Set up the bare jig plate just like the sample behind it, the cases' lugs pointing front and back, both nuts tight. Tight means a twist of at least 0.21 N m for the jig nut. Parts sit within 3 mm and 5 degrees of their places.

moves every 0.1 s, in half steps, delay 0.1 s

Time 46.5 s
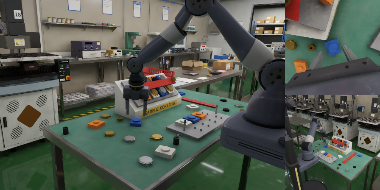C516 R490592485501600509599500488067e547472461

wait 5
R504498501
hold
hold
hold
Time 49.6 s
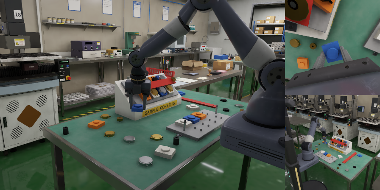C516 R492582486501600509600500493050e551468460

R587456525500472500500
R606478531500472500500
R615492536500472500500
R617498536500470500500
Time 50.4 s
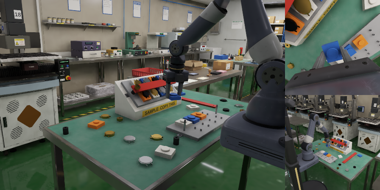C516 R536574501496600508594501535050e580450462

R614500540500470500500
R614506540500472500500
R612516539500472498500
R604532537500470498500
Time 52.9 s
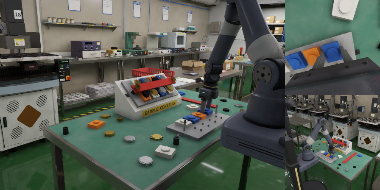C516 R578597516494600506569500573050e592458487

R500506500500500500500
hold
hold
R500502500500500500510
R500502500500500500508
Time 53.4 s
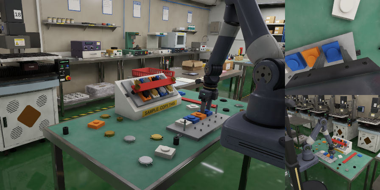C516 R578598516494600506568500573050e592459488

hold
R502498499
R502488499
R500468498
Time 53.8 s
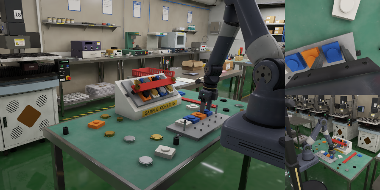C516 R578598516494600506568500573058e592458488

R495448497500504500500
R487432493498512500500
R462432487497520497509
R427444477497526497500
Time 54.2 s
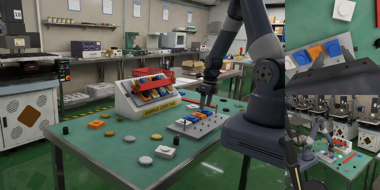C516 R577589516494600506571500570058e594453479

R403466469497528497500
R389486463496530499500
R384498462496530499500
R378500461496532499500
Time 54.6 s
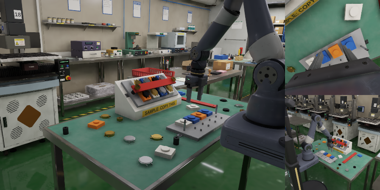C516 R558580509498600505584499554067e587450470

R380500461496532501500
R380502461496532501500
R380502461494530501500
R380500461494530501500
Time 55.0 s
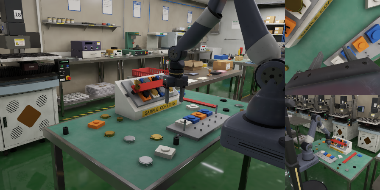C516 R531580500500600503595499532067e574454467

R381500463496530501500
R382500461496532501500
R380500461496532501500
R380500461496530501500
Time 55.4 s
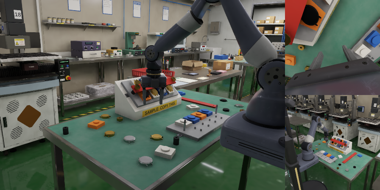C516 R502580490501600499600499507067e556464464

R380500461495530503500
R381500463495532503500
R378500467495532503500
R377500473495530503500
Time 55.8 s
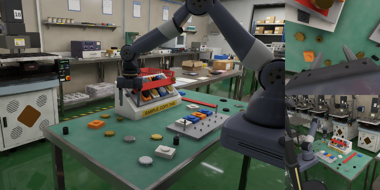C516 R476580482500600495599499483067e542478461

R383504480495530503500
R388512488495528503500
R414528492497524503500
R450544496499520504500
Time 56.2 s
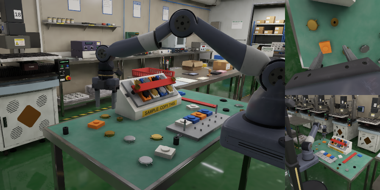C516 R453582478498600493594499465067e532494461

R476546498499512504500
R492538500500506502500
R500524502
R502510500
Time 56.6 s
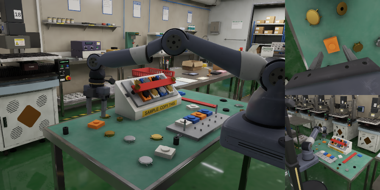C516 R446591477497600492589500455067e527508461

hold
hold
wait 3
R504498501
R506496501
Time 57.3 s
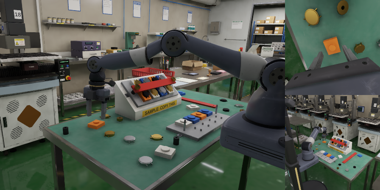C516 R446593477496600492589500455067e527508461

hold
hold
hold
R502518500
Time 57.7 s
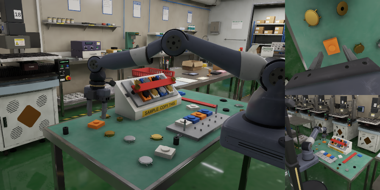C516 R446593477496600492589500455067e527508461

R504536501
R504544499
R502536499
R502522499
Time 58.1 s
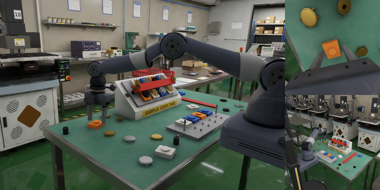C516 R447599477496600492589500455067e526511461

R502506500
hold
R502498500500500500472
hold
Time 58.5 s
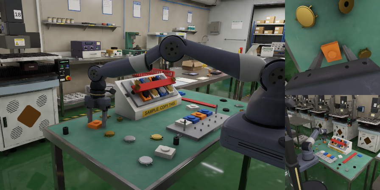C516 R447602477496600492589500455067e526513461

hold
hold
hold
hold
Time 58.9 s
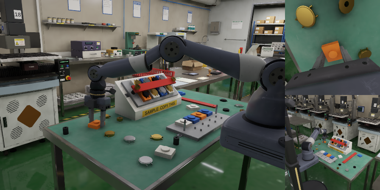C516 R446602477496600492589500455050e526513461

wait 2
R504476499500496500500
R511450498500490500500
R530424497500480502500
R555416495500472500500
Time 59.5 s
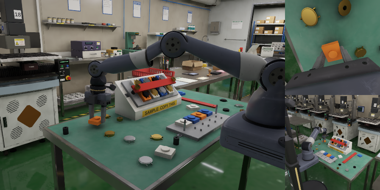C516 R448596477497600492592500460050e527509461

R582422491500468500500
R601440489498466500500
R612456488499466498500
R618468487500466498500
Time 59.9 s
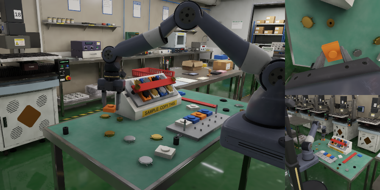C516 R466581475498600491599501483050e537484460

R621478486500466498500
R623484486500464500500
R622490488500464500500
R622494488500466498500
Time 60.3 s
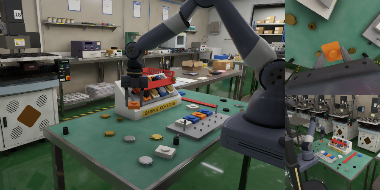C516 R491577472500600491600501509050e552466457

R623498486500466498500
R621500486499466498500
R622500488499466498500
R618502487500466500500
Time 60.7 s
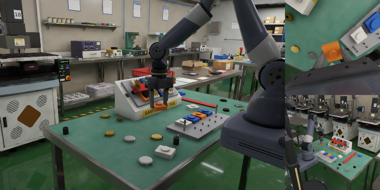C516 R517577470503600492594500535050e566455455

R620508488500464500500
R620514488500464498500
R612524488500466498500
R606536488500468500500
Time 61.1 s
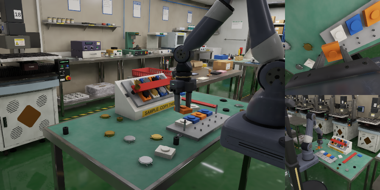C516 R542579467505600493581500558050e579448453

R578548492500472500500
R546552497500478498500
R521544499500488498500
R506532499
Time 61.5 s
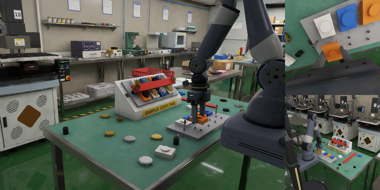C516 R557590466506600494569500573050e575451458

R502518500
hold
R500500500
hold
hold
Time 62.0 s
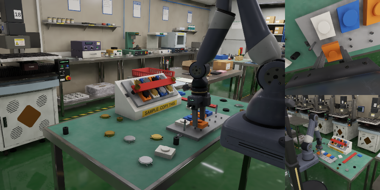C516 R557593466506600494569500573050e573452459

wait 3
R502500500
hold
R500500500
hold
hold
R501508502
R500516502500498500500
R500518500
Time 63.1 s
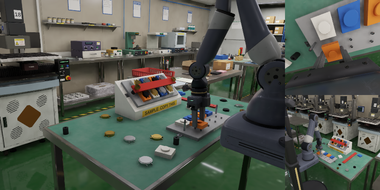C516 R557595466506600494568500573050e570454461

R500516500
R502514500
R502512500
hold
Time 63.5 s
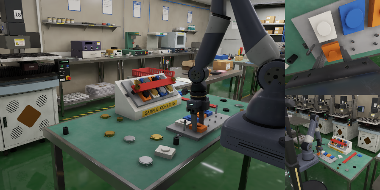C516 R557598466507600494568500573050e567456462

hold
R500502500500500500510
R500502500500500500508
hold
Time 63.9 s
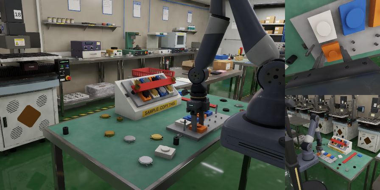C516 R557598466507600494568500573054e567456462

hold
R502496500
R502480500
R502458500
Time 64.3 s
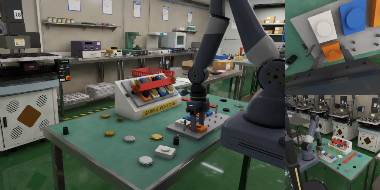C516 R557598466507600494568500573058e567456462

R499432496502496500500
R493416488501492502509
R475408467501490502500
R455414448501490502500
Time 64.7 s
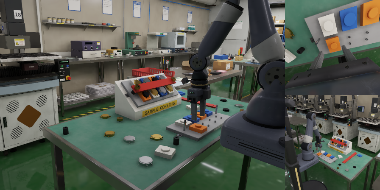C516 R555583464505600495565500576066e581447453

R437430427501488502500
R425456416501486502500
R419480409501486502500
R418496406500488502500
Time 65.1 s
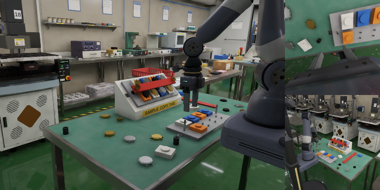C516 R541570448504600498558499582067e590443442

R418512406499488504500
R419528411499488504500
R428552421501488504500
R444572435501488504500
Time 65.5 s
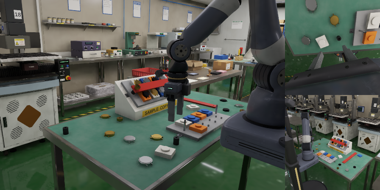C516 R524574428502600500550499586067e578447435

R465576459499490504500
R484570482499492504500
R495556495
R500536498
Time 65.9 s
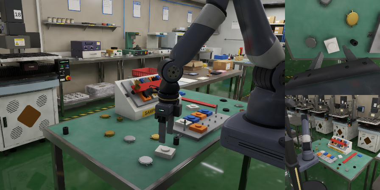C516 R517589421500600501544499590067e561456429

R502518500
R502506500
hold
R502500500
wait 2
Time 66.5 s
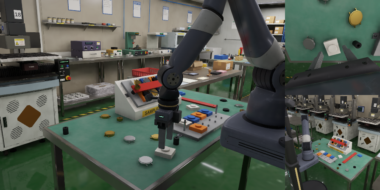C516 R517593420500600500544500590067e557459428

R502518500
R502538500
R500544500
R500538500
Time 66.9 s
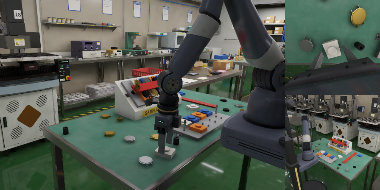C516 R517599420500600500544500590067e552463427

R502522500
hold
hold
R502498500500500500472
hold
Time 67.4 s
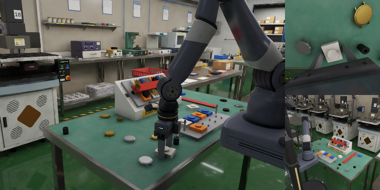C516 R517602420500600500544500590067e550465427

hold
hold
hold
hold
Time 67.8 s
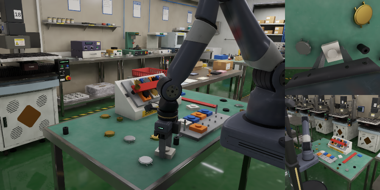C516 R517602420500600500544500590050e550465427

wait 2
R501476502
R506452508500504500500
R523432524500508500500
R541426543500510500500
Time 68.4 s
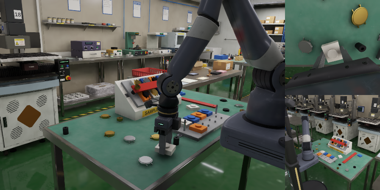C516 R518597421500600500545500589050e554462428

R559436563500510500500
R574452579500510500500
R580472587500512500500
R581484589500512500500
